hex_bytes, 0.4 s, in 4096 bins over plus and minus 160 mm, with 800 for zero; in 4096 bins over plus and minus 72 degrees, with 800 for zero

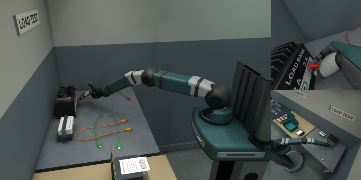R -387 647 1234, -89 44 -14, -7 16 99, 5, tips 10 35 123, 15 65 126, 6 45 63. Base. Camera 705, 0 43 90, 100 0 0

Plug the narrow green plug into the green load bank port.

8D07E46887F3805804DC483380580F8077E37F78007F484A800800800
